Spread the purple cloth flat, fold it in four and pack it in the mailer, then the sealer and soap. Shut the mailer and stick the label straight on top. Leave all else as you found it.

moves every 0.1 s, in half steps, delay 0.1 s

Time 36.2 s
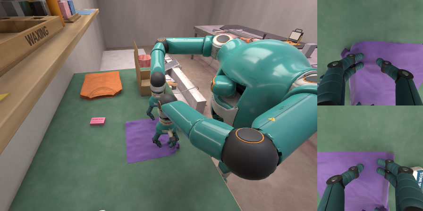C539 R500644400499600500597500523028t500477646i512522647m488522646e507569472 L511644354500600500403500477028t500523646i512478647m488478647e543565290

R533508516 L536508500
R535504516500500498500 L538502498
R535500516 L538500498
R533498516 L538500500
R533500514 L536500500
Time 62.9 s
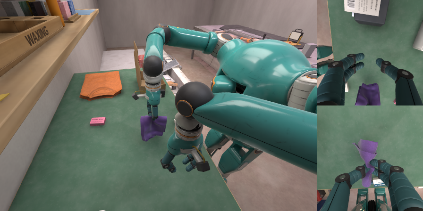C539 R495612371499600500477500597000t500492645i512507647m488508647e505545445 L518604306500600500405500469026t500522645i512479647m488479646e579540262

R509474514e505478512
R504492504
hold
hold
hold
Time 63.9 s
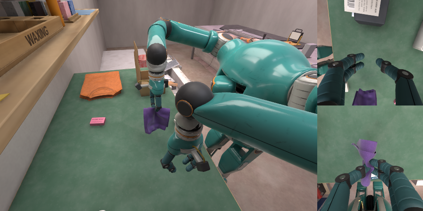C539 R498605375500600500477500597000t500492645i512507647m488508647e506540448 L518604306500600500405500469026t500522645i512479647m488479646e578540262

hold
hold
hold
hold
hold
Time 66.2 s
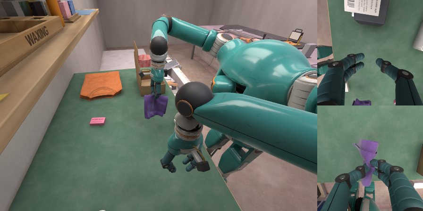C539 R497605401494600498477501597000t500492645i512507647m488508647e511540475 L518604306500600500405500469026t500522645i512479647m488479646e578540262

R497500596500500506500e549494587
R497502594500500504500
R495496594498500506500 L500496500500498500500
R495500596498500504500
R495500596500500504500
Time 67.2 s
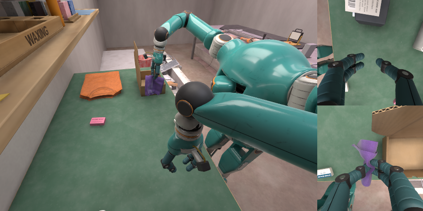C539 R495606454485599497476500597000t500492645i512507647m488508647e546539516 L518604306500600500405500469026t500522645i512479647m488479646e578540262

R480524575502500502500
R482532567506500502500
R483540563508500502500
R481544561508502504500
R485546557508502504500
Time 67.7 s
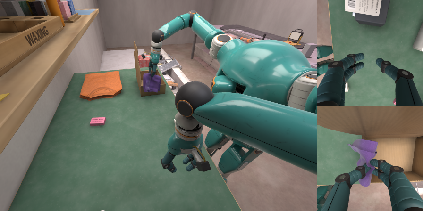C539 R491614474485599500476496597000t500492645i512507647m488508647e555539521 L518604306500600500405500469026t500522645i512479647m488479646e578540262

R487548553510500503500
R487548551510500503500
R487548547510500503500
R486546543510500503500
R488542541510500503500
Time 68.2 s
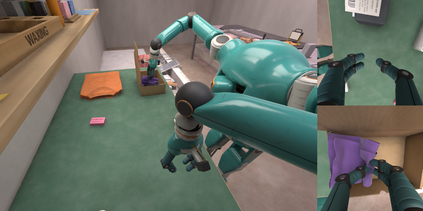C539 R487627489482598509477487596000t500492645i512507647m488508647e555541521 L518604306500600500405500469026t500522645i512479647m488479646e578540262

R490536539508500504500
R492530534506500502500
R492528532506500502500
R492526531506500502500
R492524531506500502500
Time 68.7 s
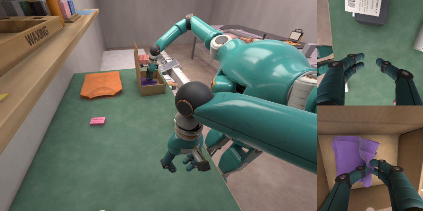C539 R484637500480597516477480595000t500493645i512507647m488508647e553544521 L518604306500600500405500469026t500522645i512479647m488479646e578540262

R494522528506500502500
R497514518e492498494
hold
hold
hold
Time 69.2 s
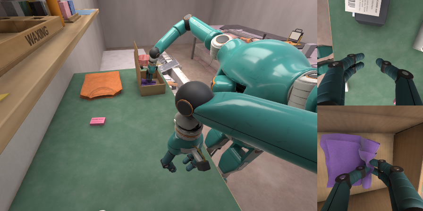C539 R483641506479596520477476594000t500493645i512507647m488508647e551544520 L518604306500600500405500469026t500522645i512479647m488479646e579540262

hold
R500500500
Rt500512494i500490496m500488495
Rt500502497i500500498m500498497
Rt500490500i500510500m500509499
Rt500486501i500514500m500513500
Rt500485501i500514500m500514500
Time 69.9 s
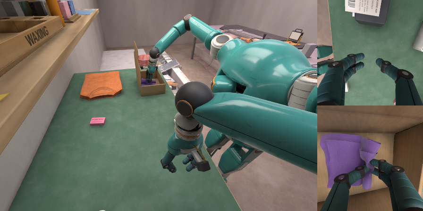C539 R483641506479596520477476594001t500490644i512509646m488509646e551544520 L518604306500600500405500469026t500522645i512479647m488479646e578540262

Rt500492500i500508500m500508500
Rt500497500i500503500m500503500
hold
R498494506t500501500
R495482514
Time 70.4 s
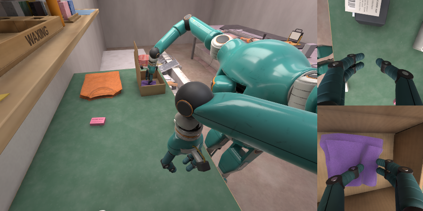C539 R483641506479596520477476594027t500477645i512521646m488522646e551544520 L518604306500600500405500469026t500522645i512479647m488479646e578540262

R495470518
R499460514
R506448508498500500500
R512436499494500498500
R516430493490500497500
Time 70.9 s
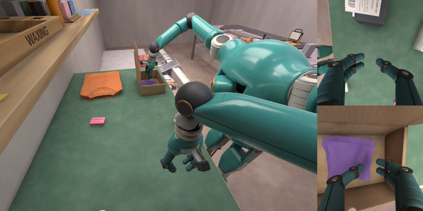C539 R483632509479596519477476594026t500478645i512522646m488521647e556541522 L518604306500600500405500469026t500522645i512479647m488479646e578540262

R519426487486500497500
R523426483482500495500
R525424483478500493500
R521432485480500493500
R517446487484500495500
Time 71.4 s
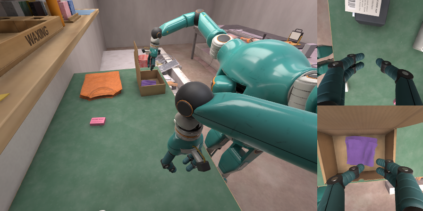C539 R489612505483598504477492597026t500478645i512522646m488521647e568537524 L518604306500600500405500469026t500522645i512479647m488479646e578540262

R510468491490500497500
R504488496
R500498500
hold
hold
hold
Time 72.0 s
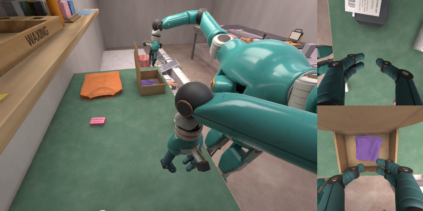C539 R492604503485599496477500597026t500478645i512522646m488521647e571536524 L518604306500600500405500469026t500522645i512479647m488479646e578540262

hold
hold
R500502502
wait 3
R507498474500500502500t500491500i500509500m500509500 L501504514t500509500i500491500m500492500
R515496445t500482500i500517500m500517500 L504508528498500500500t500517500i500483500m500483500
R522496425500500502500t500479500i500520500m500520500 L506510534t500524500i500476500m500477500
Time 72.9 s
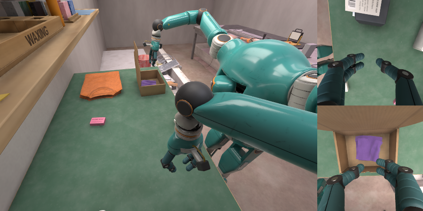C539 R492604501484599496477500597029t500477645i512523646m488523647e571536524 L518604307500600500405500468029t500523646i512478647m488477646e578540263

R525494408 L506510538498500498500m500482500
R527494400498502502500 L507512546498500498500e471496516
R527496400498502504500 L507514552e467496520
R527496402 L507514556498500500500
R529492402498500502500 L507514556496500500500
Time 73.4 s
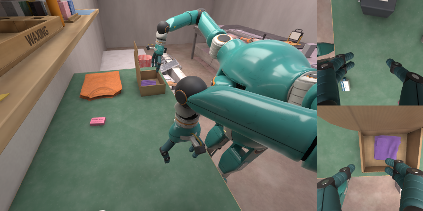C539 R498603476482598497478499598069t500456645i512542646m488542647e567536523 L520608318501600498405500468075t500547646i512454647m488455647e571540266

R527496402498500502500 L509516554496498498500
R527496402498500504500 L509514554
R521496405498502504500e426500466 L507514556498500498500
R515498407498502504500e419496456 L507514556
R499502412498502506500 L507514556498500500500
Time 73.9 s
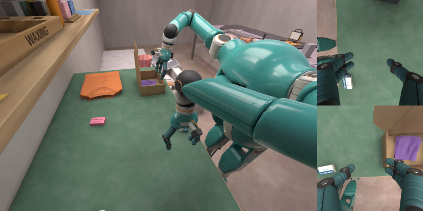C539 R504601449478597496479499598069t500456645i512543646m488542647e550537518 L522612333502600494405500468076t500547646i512454647m488455646e560541274

R481508417498502506500 L509516554498498498500
R462512422499504510500 L509514556498498498500
R446516427497504512500 L507514556498500500500
R436520431497504514500 L507514556498500500500
R430520436497504514500e447516439 L507514554498500498500
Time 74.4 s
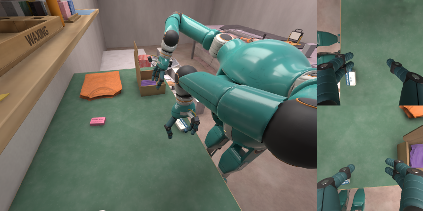C539 R496604426470595496481499598069t500456645i512543646m488542647e527539501 L525615349503600492406500467076t500547646i512454647m488455646e549543285

R426522436497504514500e453514442 L509514554496500498500
R424522438497504516500 L509514556e467500552
R423526444497504516500 L507516556498500500500
R419526448495504516500 L507514556498498500500
R415530457497504514500 L509514554498498498500
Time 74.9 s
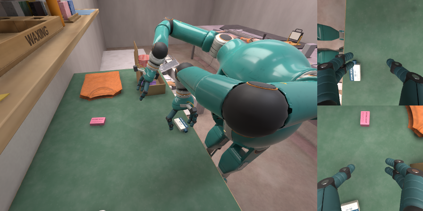C539 R475610409457590495486498599069t500456645i512543646m488542647e513545484 L527619364504599489406500467076t500547646i512454647m488455646e540544299

R414532467497502514500 L509514554498500498500
R410536473497502514500 L507514556498500498500
R407538477497504514500 L507514556498500500500
R407538479497504514500e486530455 L509514554498500500500
R407538479499502512500 L509514552498500500500
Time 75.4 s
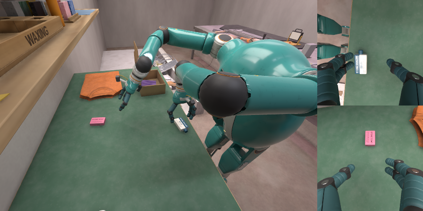C539 R451619400446584495489499599069t500456645i512543646m488542647e507555471 L530623379505599486406500466076t500547646i512454647m488455646e534547315

R407536479497502512500 L507512546498500500500
R413538481497504512500 L506512538
R425530486499504512500 L504508532500500498500
R445520489499502510500 L504506528
R472512498 L503504516500500500500
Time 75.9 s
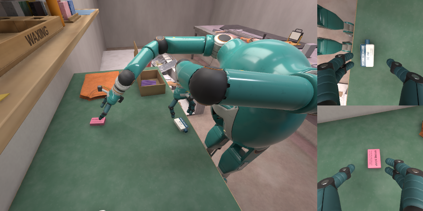C539 R427628395438578496493500600069t500456645i512543646m488542647e504564457 L532627390506599484406500466076t500547646i512454647m488455646e531550327

R490504503
hold
L502500500
R498502502 L502504500
R492516506 L502522500500498500500
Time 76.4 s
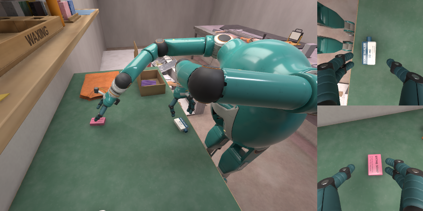C539 R423630394436577495493500600069t500456645i512543646m488542647e504566455 L532627392506599484406500466076t500547646i512454647m488455646e531550329

R484534509 L504542498
R479546511 L506554494500498500500
R479544511500502500500 L506556494
R482538509 L506548496500498500500
R488532503 L504536496
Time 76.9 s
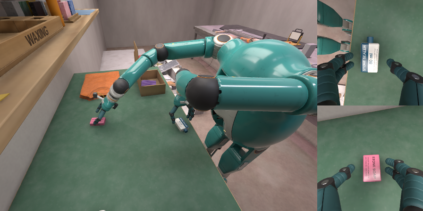C539 R419639397436577496494500600069t500456645i512543646m488542647e504571452 L534640391506598484407500464076t500547646i512454647m488455646e531557330

R490526501 L504530496
R494522498 L502526498
R496514500 L500516500
L500506500
hold
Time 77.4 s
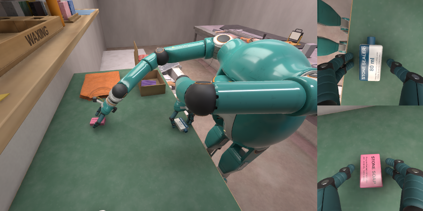C539 R417645397436577496494500600069t500456645i512543646m488542647e505576449 L534646391506599484407500464076t500547646i512454647m488455646e531562330

Rm500501500
Rt500505500i500496500m500496500 Lt500496500i500504500m500504500
Ri500495500m500495500 Lt500495500i500505500m500505500
Rt500505500i500495500 Lt500495500m500505500
Rt500505500i500495500m500495500 Lt500495500i500505500m500505500
Rt500505500i500495500m500495500 Lt500495500i500505500m500505500
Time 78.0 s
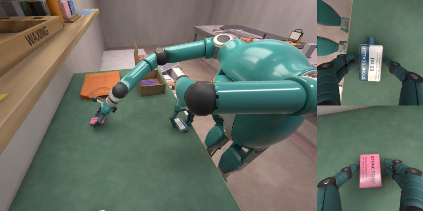C539 R417645398436577496494500600062t500461645i512538646m488541647e505576449 L534646391507599484407500464067t500543646i512458647m488459646e531562330

Rt500505500i500495500 Lt500495500i500505500m500505500
Rt500505500i500495500m500499500 Lt500495500i500505500m500505500
Rt500505500i500495500m500501500 Lt500495500i500505500m500505500
Rt500505500i500495500 Lt500495500i500505500m500505500
Rt500505500i500495500 Lt500495500i500505500m500505500
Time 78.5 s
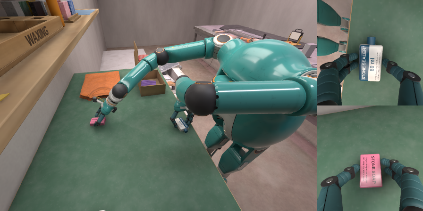C539 R417645397436577496494500600051t500468645i512531647m488541647e505576449 L534646391507599484407500464053t500535646i512465647m488465647e531562330

Rt500501500i500499500 Lt500495500i500505500m500505500
Rt500507499i500494499m500493500 Lt500501500i500505500m500505500
Rt500515496i500488497m500486499 Lt500499500i500501500m500501500
Rt500522492i500483495m500481497 Lt500490498i500507499m500506499
Rt500520493i500484496 Lt500480495i500512497m500511497
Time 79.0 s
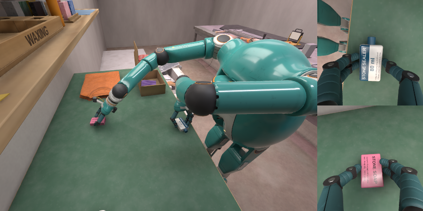C539 R417645397436577496493500600041t500473645i512528646m488534646e505576449 L534646391506599484407500464048t500534646i512469647m488469647e531562330

Rt500521493i500481495m500486497 Lt500476492i500517495m500516495
hold
Lt500477493i500518495m500518496
Ri500480495
Lt500478493i500519495
hold
R498502502 L498496500
R500486502 L498480500
R504464504 L498460500
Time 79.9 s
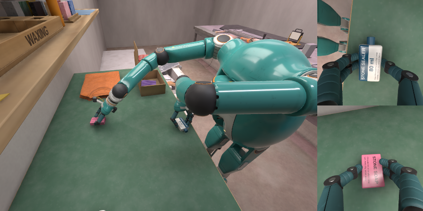C539 R417645397436577496494500600039t500474644i512528646m488534646e505576449 L534646391507599484407500464044t500530645i512469647m488469646e531562330

R514438505 L492442496
R531428510 L488430497
R543422512 L484428495500502500500
R553424515 L482430493500508500500
R561432517502498496500e507444554 L481440491498518500500
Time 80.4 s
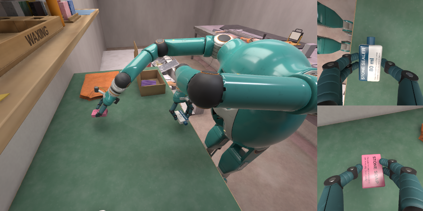C539 R423629399436576496494500600039t500475644i512529647m488534646e504565459 L532630390506599484407500464044t500530645i512469647m488469647e531552327

R569444518502496494500e511450551 L483452489498530498500
R579460520502496494500e515462553 L483466485500542498500
R585468519500494494500e517468553 L483476481500552500500
R591476521502494492500 L483484479500556500500
R593480523501494490500 L483482481500558500500
